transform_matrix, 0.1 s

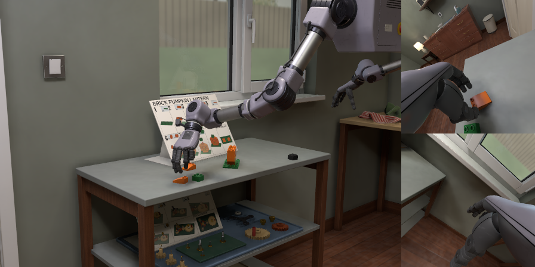R 364 -428 198, 0 0 -100, 100 0 0, 96, tips 15 -12 123, 26 105 124, 5 106 125, -16 106 122, -40 102 103. L 343 635 57, 0 0 -100, 42 -91 0, 43, tips 15 -18 124, 23 -75 126, 5 -75 125, -11 -40 66, -27 -38 60. Base. Camera -910 1601 477, 75 -63 -18, -64 -77 0
right matrix: 0.000 1.000 0.000 0.364 1.000 0.000 0.000 -0.428 0.000 0.000 -1.000 0.198; gripper: 0.096; thumb: 0.015 -0.012 0.123; index: 0.026 0.105 0.124; middle: 0.005 0.106 0.125; ring: -0.016 0.106 0.122; little: -0.040 0.102 0.103
left matrix: 0.907 0.421 -0.002 0.343 0.421 -0.907 -0.001 0.635 -0.002 0.000 -1.000 0.057; gripper: 0.043; thumb: 0.015 -0.018 0.124; index: 0.023 -0.075 0.126; middle: 0.005 -0.075 0.125; ring: -0.011 -0.040 0.066; little: -0.027 -0.038 0.060
base: 0.000 0.000 0.000

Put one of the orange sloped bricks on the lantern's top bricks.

left matrix: 0.905 0.426 -0.004 0.343 0.426 -0.905 0.004 0.635 -0.002 -0.005 -1.000 0.053; thumb: 0.015 -0.017 0.124
